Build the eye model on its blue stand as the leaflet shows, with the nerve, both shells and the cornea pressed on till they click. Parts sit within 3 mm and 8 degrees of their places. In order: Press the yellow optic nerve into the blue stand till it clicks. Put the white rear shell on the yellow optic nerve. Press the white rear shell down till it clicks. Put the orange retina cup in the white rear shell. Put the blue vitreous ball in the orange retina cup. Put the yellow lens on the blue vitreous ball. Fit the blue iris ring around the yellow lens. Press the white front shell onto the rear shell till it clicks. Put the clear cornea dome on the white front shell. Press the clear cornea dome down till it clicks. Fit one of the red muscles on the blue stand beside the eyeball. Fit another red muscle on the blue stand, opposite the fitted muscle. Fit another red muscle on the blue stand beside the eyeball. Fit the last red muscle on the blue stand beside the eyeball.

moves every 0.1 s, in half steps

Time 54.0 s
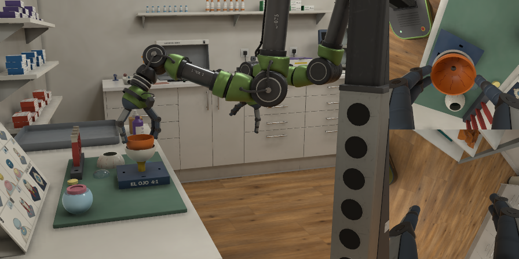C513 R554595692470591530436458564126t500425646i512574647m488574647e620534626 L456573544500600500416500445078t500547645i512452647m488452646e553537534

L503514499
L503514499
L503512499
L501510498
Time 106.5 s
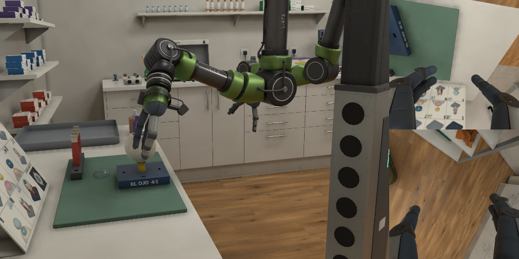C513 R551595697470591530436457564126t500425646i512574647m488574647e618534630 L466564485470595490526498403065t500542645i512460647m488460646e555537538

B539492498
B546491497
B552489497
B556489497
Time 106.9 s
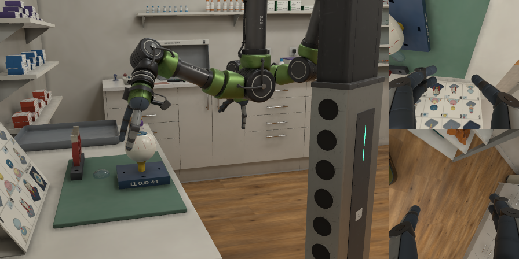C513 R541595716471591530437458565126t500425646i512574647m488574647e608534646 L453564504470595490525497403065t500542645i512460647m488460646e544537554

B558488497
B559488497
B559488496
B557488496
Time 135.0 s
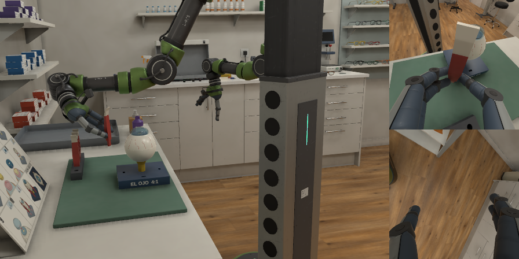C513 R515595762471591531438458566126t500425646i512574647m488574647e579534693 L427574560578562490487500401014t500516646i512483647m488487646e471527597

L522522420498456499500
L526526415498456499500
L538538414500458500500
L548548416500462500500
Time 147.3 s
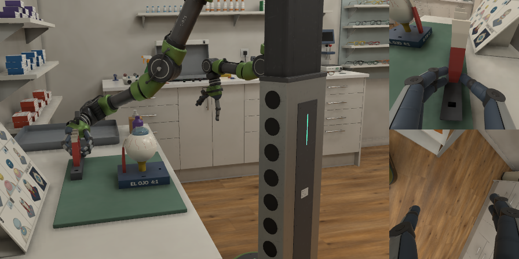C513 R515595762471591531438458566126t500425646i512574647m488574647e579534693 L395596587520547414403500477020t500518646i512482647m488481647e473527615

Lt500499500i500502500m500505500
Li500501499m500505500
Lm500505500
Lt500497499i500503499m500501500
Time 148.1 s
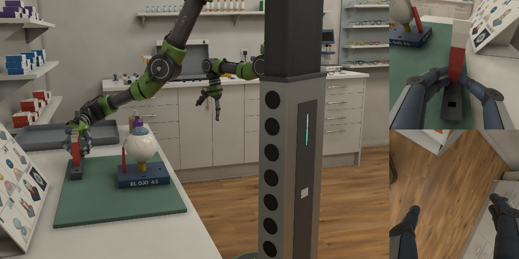C513 R515595762471591531438458566126t500425646i512574647m488574647e579534693 L395596587520547414403500477015t500517646i512483648m488485647e473527615

Li500505498
hold
hold
L504468500
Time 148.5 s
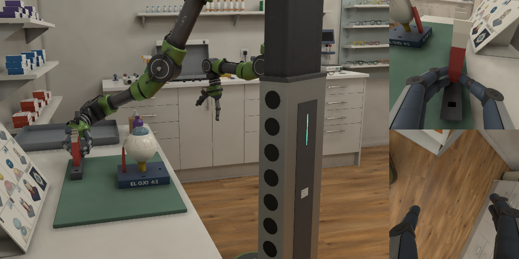C513 R515595762471591531438458566126t500425646i512574647m488574647e579534693 L395595587520547414403500477015t500517646i512483647m488485647e473527615

L509438504499502502500
L534424526501512503500
L563428550501522503500
L582444562501534503500
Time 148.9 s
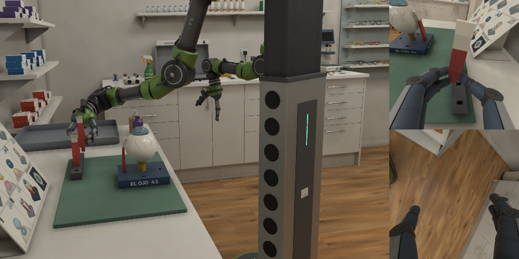C513 R515595762471591531438458566126t500425646i512574647m488574647e579534693 L401584592513548413401499485014t500516646i512483647m488486646e486532613

L582458562500542504500
L574470555500546504500
L566478549500546504500
L558482543500546504500
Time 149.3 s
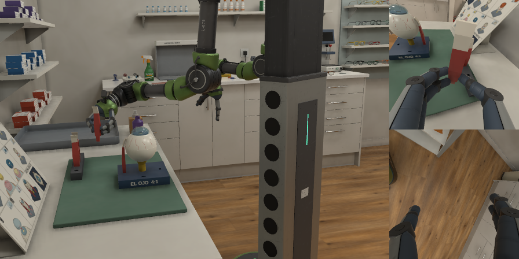C513 R515595762471591531438458566126t500425646i512574647m488574647e579534693 L413579602488549413401496511014t500516646i512483647m488487646e507536605

L555484540502546505500
L551484538502546505500
L552486536502546505500
L550486535501546507500
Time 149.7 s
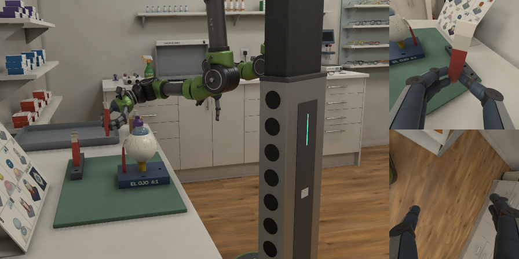C513 R515595762471591531438458566126t500425646i512574647m488574647e579534693 L419577608467549419406493534014t500516646i512483647m488487646e522536595

L549488533501548507500
L547488532502548505500
L547490532500548504500
L547490532500546504500
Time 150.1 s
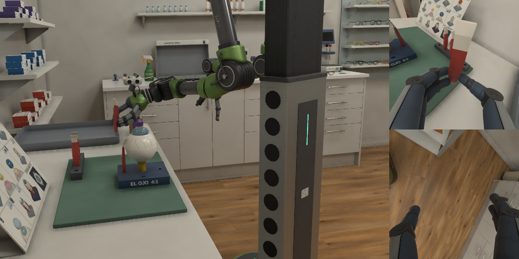C513 R515595762471591531438458566126t500425646i512574647m488574647e579534693 L428575615442548434422490562014t500516646i512483647m488487646e533532583

L549490533502546505500
L549488533502546505500
L548488534502548505500
L550488535502548505500
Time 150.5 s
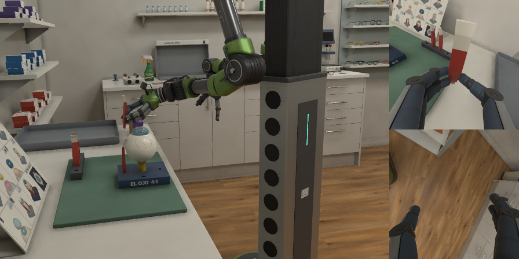C513 R515595762471591531438458566126t500425646i512574647m488574647e579534693 L436573622425546453442487581014t500516646i512483647m488487646e539527570

L554488537502548505500
L557488540502548505500
L561486545502546505500
L569484552502546505500
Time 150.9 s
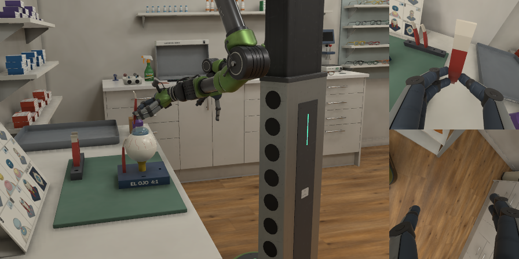C513 R515595762471591531438458566126t500425646i512574647m488574647e579534693 L445571629413544476467485593014t500516646i512483647m488487646e540520557

L574484559502542505500
L573484558503532503500
L564484552501520503500
L545490533500510500500
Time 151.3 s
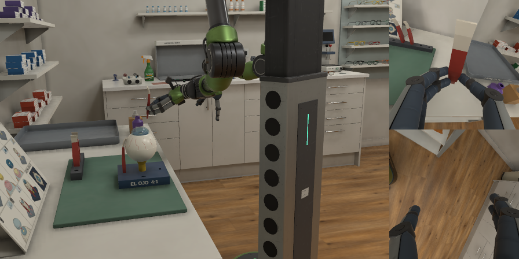C513 R515595762471591531438458566126t500425646i512574647m488574647e579534693 L456568639410542493485483597014t500516646i512483647m488487646e522517546

hold
L509498504
hold
hold
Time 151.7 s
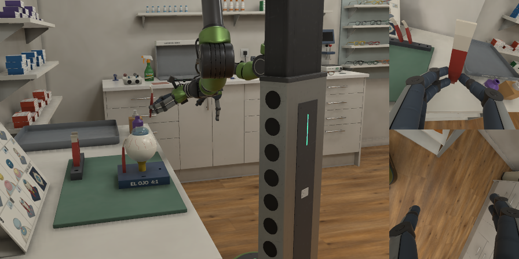C513 R515595762471591531438458566126t500425646i512574647m488574647e579534693 L458568641410543494485484598014t500516646i512483647m488487646e516518546

hold
B498501500
B491505500
B480511500
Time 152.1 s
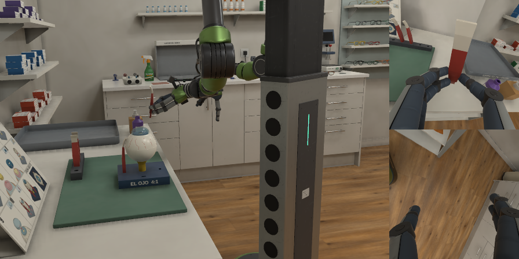C513 R516596760471591530438458566126t500425646i512574647m488574647e579534692 L458568639410543493485484598014t500516646i512483647m488487646e516518545

B469518500
B460523500
B453527500
B447529500
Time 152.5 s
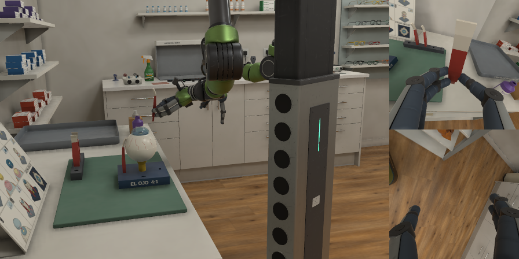C513 R521595739471591531438458566126t500425646i512574647m488574647e584534673 L464568618410542494485484598014t500516646i512483647m488487646e520517526

B444531500
B443532500
B444532500
B446531500
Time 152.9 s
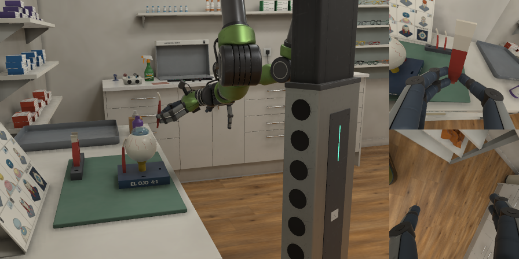C513 R527595712471591531438458566126t500425646i512574647m488574647e590534647 L470568591410542494485484598014t500516646i512483647m488487646e527518500

B450528500
B456525500
B464520500
B474515500
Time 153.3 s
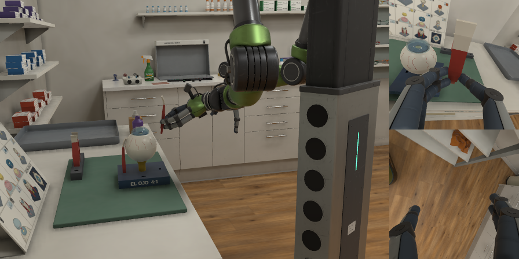C513 R532595691471591531438458566126t500425646i512574647m488574647e596534625 L475568570410542494485483597014t500516646i512483647m488487646e532518478

B484509500
hold
hold
hold
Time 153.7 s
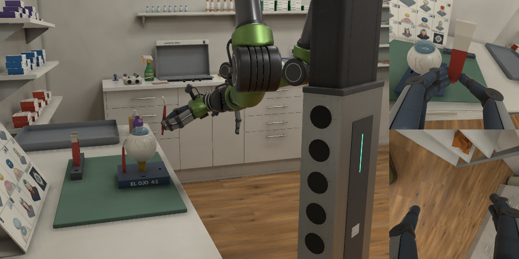C513 R533595689471591531438458566126t500425646i512574647m488574647e597534621 L476568568410542494485483598014t500516646i512483647m488487646e533518474

hold
hold
hold
R502498495 L502500495
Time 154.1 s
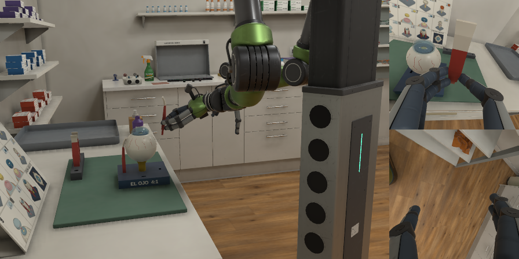C513 R533595689471591531438458566126t500425646i512574647m488574647e597534621 L476568568410543494485484598014t500516646i512483647m488487646e533518474

R500510500e499512502 L501510498e502512501
R501528503e499528502 L501528503e502530501
R501546503e500544500 L501546503e499546502
R502556501e500552500 L502554501e499552502
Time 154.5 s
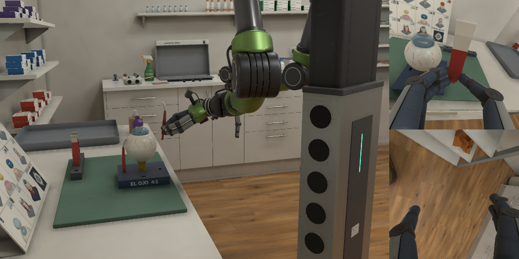C513 R533601690471591531438458566126t500425646i512574647m488574647e597538621 L476573569410543494485484598014t500516646i512483647m488487646e533522474

R501554498e500554500 L503554499e500554500
R502544496e500550500 L503544497e499550497
Re500534500 L503526499e501532498
R503510499 L501510498
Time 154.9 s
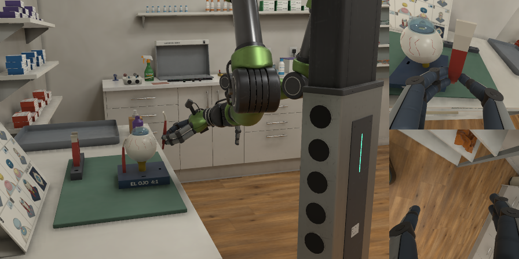C513 R533608689471591531438458566126t500425646i512574647m488574647e597546621 L476580569410543494485484598014t500516646i512483647m488487646e533530474

hold
hold
L503500499
hold
hold
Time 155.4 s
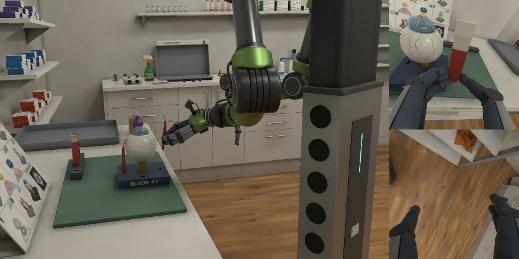C513 R533608690471591531438458566126t500425646i512574647m488574647e597547621 L476580569410543494485484598014t500516646i512483647m488487646e533530474

L506504476499496497500
L510508457496492494500
L515510437493484486500
L513512431490478483500
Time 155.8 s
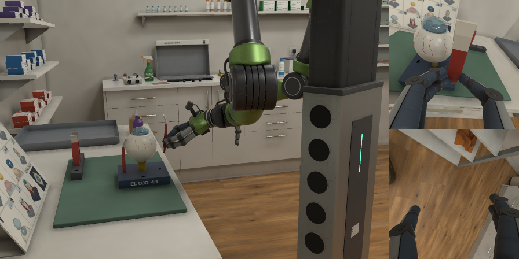C513 R533608690471591531438458566126t500425646i512574647m488574647e597547621 L477582561412547488479487597014t500516646i512483647m488487646e531528471

L507516429489474480500
L499522432489476480500
L489526447491482485500
L482526466495488491500
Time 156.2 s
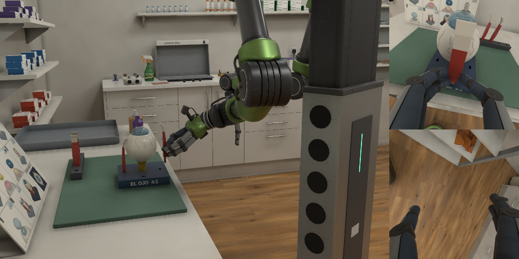C513 R533608690471591531438458566126t500425646i512574647m488574647e597547621 L477585551420554475467495594014t500516646i512483647m488487646e538526469

L486518483
hold
hold
hold
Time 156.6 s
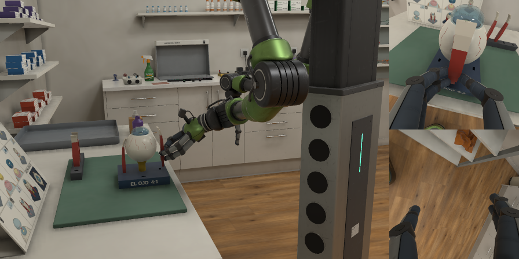C513 R533608690471591531438458566126t500425646i512574647m488574647e597547621 L475587549421555472464496593014t500516646i512483647m488487646e546526471

L501500498
hold
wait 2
L502500501
hold
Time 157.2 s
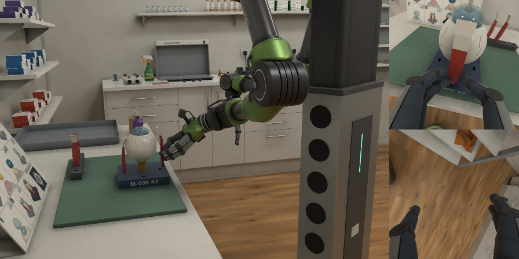C513 R533608690471591531438458566126t500425646i512574647m488574647e597547621 L475588549421555472464496593014t500516646i512483647m488487646e546526471

hold
hold
L500500500
L496502498i500504499m500502499
L493502497500502500500
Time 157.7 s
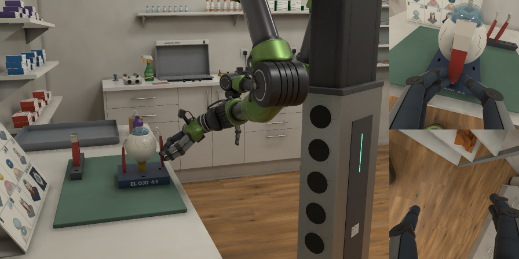C513 R533608690471591531438458566126t500425646i512574647m488574647e597547621 L475588549421555472464496593014t500516646i512483647m488487646e547526471

L491502496
L491502496
L493502497503502499500
L496504498
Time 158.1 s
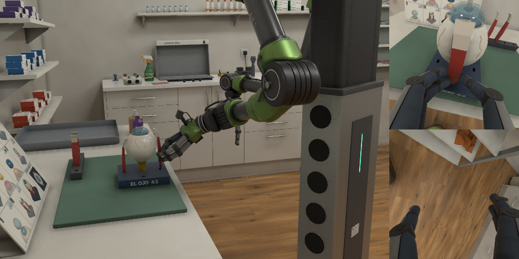C513 R533608690471591531438458566126t500425646i512574647m488574647e597547621 L473588549421555473465496594014t500516646i512483647m488487646e553526473

L499506497
L501508498
L501510498
L503512499
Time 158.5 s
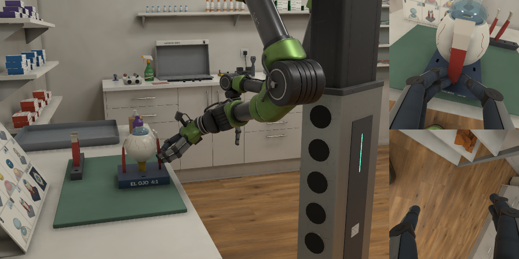C513 R533608690471591531438458566126t500425646i512574647m488574647e597547621 L473590549421556474466495594014t500516646i512483647m488487646e555526474

L503514499
L502514501
L500514500
L500514500
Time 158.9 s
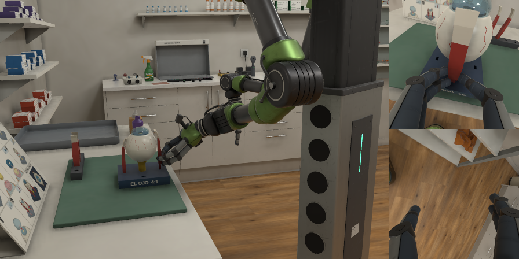C513 R533608690471591531438458566126t500425646i512574647m488574647e597547621 L473592549421556474466495594013t500516646i512483647m488488646e554527475

L501512498
L503510499
L503510499
L501510498
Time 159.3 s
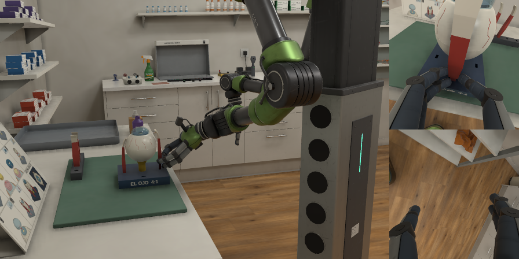C513 R533608690471591531438458566126t500425646i512574647m488574647e597547621 L473594549421556474466495594012t500515645i512483647m488488645e554527475

hold
hold
L503498499
L502498501
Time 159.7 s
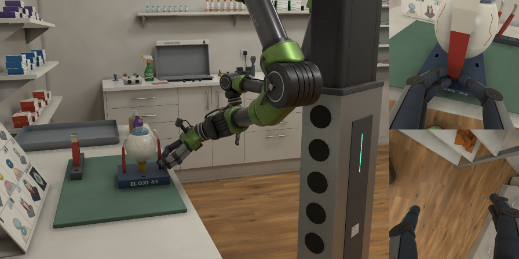C513 R533608690471591531438458566126t500425646i512574647m488574647e597547621 L473595549421556474466495594012t500515645i512484647m488488645e554528475

hold
L500500500
hold
hold
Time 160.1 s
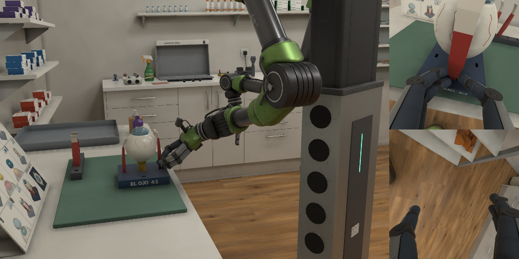C513 R533608690471591531438458566126t500425646i512574647m488574647e597547621 L473595549421556474466495594012t500515645i512484647m488488645e554528475

L503492499499500502500
L503486499497500501500
L500486500
hold
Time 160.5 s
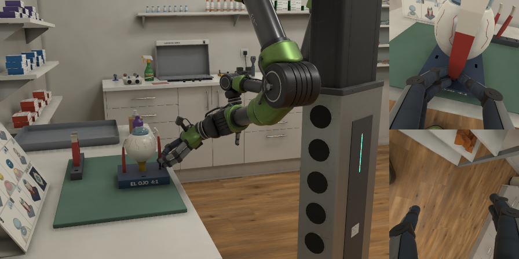C513 R533608690471591531438458566126t500425646i512574647m488574647e597547621 L473593549421555474466496594012t500515645i512484647m488488645e553527475

hold
hold
L503498499
hold
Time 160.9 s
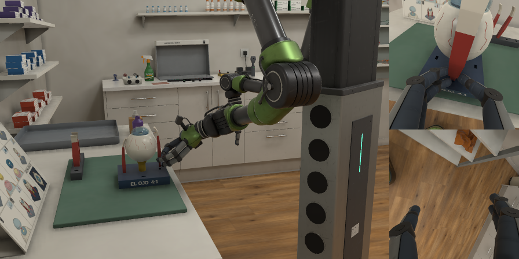C513 R533608690471591531438458566126t500425646i512574647m488574647e597547621 L473593549421555473466496594012t500515645i512484647m488488645e554527475

hold
hold
hold
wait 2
L519494502500498500500
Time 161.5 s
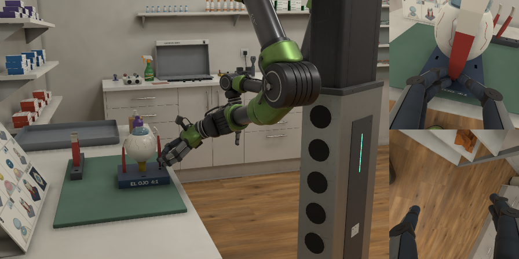C513 R533608690471591531438458566126t500425646i512574647m488574647e597547621 L473593549421555473466496594012t500515645i512484647m488488645e553527475

L533486504502496501500
L533472504503494499500
L519466502504490495500
L498490499504490495500
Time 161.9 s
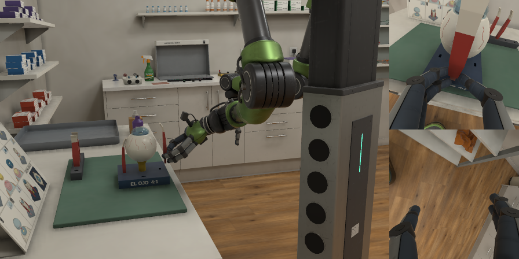C513 R533608690471591531438458566126t500425646i512574647m488574647e597547621 L477589550422556472463495593012t500515645i512484647m488488645e539527470

L487520499503490497500
L488530497i500505498m500499500
hold
hold
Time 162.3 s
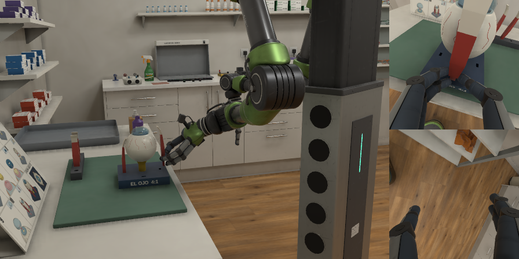C513 R533608690471591531438458566126t500425646i512574647m488574647e597547621 L475592549424557469459494591012t500515645i512484647m488488645e545528473

L498502499
hold
hold
hold
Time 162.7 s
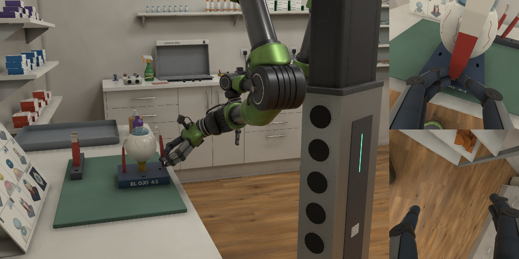C513 R533608690471591531438458566126t500425646i512574647m488574647e597547621 L475593549424558469459494591012t500515645i512484647m488488645e546529474

L501500498
L499500497502502501500
L495502496504504502500
L493502495504504502500
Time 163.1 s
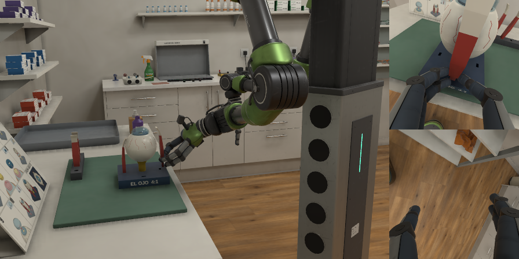C513 R533608690471591531438458566126t500425646i512574647m488574647e597547621 L474593549424558470460494591012t500515645i512484647m488488645e547528474

L493502495504504502500
L493502495504504502500
L495502498
L496504498
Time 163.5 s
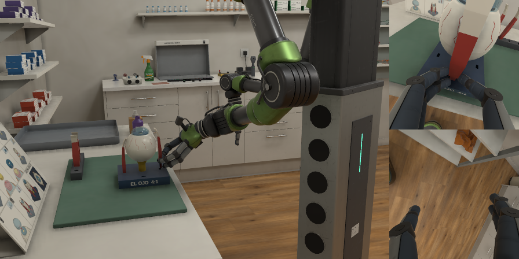C513 R533608690471591531438458566126t500425646i512574647m488574647e597547621 L473593549423558473462492592012t500515645i512484647m488488645e553527475

L498504499501502503500
L500506500
L501508498
L501512498
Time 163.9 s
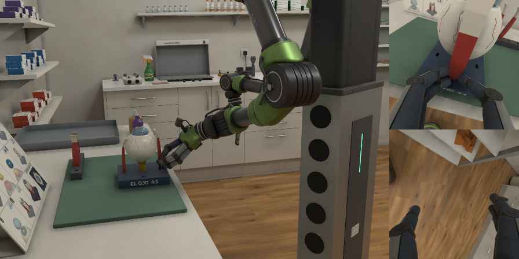C513 R533608690471591531438458566126t500425646i512574647m488574647e597547621 L473595549422557474463491592012t500515645i512484647m488488645e554528475

L501512498
L503498499
hold
hold
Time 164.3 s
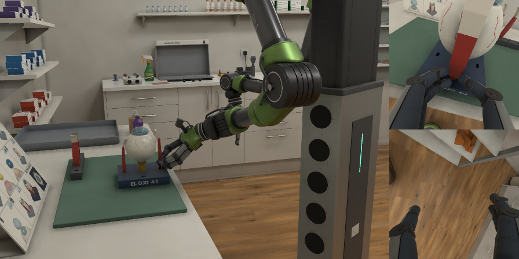C513 R533608690471591531438458566126t500425646i512574647m488574647e597547621 L473595549422557474463491592011t500515645i512484647m488489645e554528475

hold
hold
hold
L501496498500498500500
L499494497
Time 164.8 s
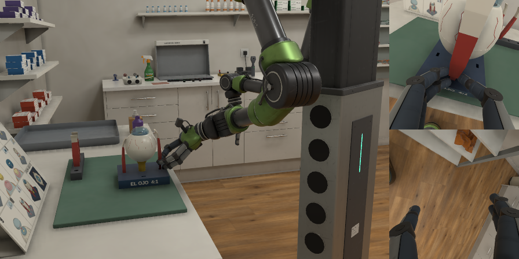C513 R533608690471591531438458566126t500425646i512574647m488574647e597547621 L473594549422557474462491592012t500515645i512484647m488488645e554528475

L498494499
L502494501
L510492502
L516490503
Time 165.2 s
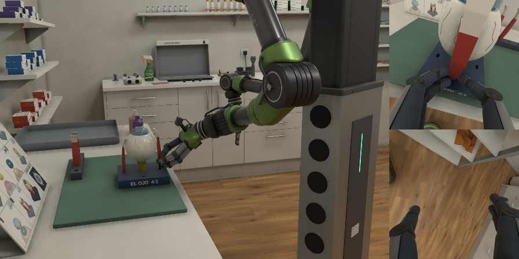C513 R533608690471591531438458566126t500425646i512574647m488574647e597547621 L473593549422557473462491592012t500515645i512484647m488488645e553528475

L515492500
hold
L504498500
hold
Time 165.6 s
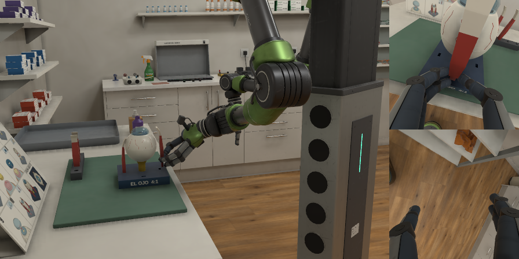C513 R533608690471591531438458566126t500425646i512574647m488574647e597547621 L475593549422557473462491592012t500515645i512484647m488488645e548527472

hold
hold
L501500498501498494500
L500502500503498488500
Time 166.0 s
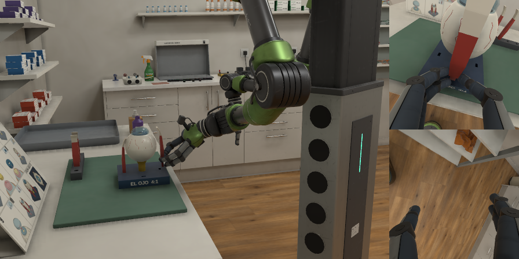C513 R533608690471591531438458566126t500425646i512574647m488574647e597547621 L475593549423557473462491592012t500515645i512484647m488488645e548527472

L498502499504498482500
L500502500504500482500
L499500502505500485500
L500502500505500489500
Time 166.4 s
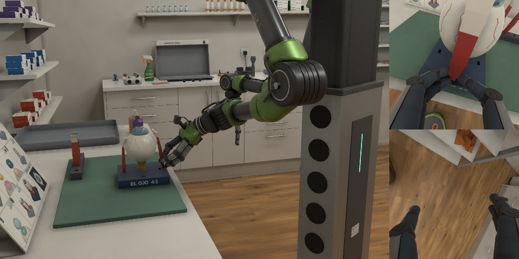C513 R533608690471591531438458566126t500425646i512574647m488574647e597547621 L474593549428565474460493591012t500515645i512484647m488488645e558527476

L498502499
hold
hold
hold
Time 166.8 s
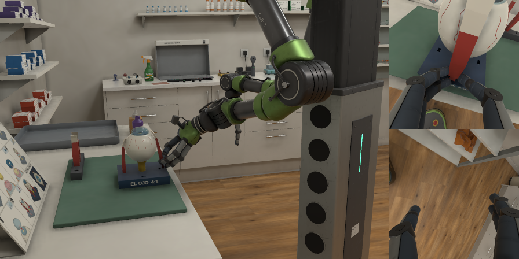C513 R533608690471591531438458566126t500425646i512574647m488574647e597547621 L474594549431568475460493591012t500515645i512484647m488488645e562527478

hold
hold
L501500498
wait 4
L501500498i500503499
